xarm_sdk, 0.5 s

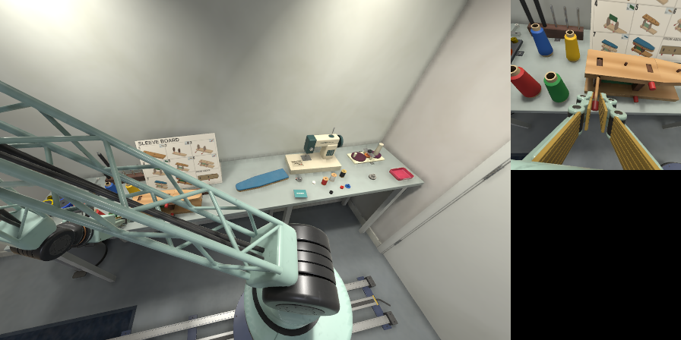R 748 174 123, 43 -48 -76, -74 -67 0, 13. Base. Camera 30 146 850, 44 -56 -70, -79 -61 0
arm.set_servo_cartesian([748.2, 174.0, 122.8, -180.0, -40.1, -48.1])
arm.set_gripper_position(64)
base.move(0.0, 0.0, 0.0)

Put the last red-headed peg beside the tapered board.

arm.set_servo_cartesian([751.1, 169.4, 122.4, -179.9, -39.7, -47.2])
arm.set_gripper_position(0)
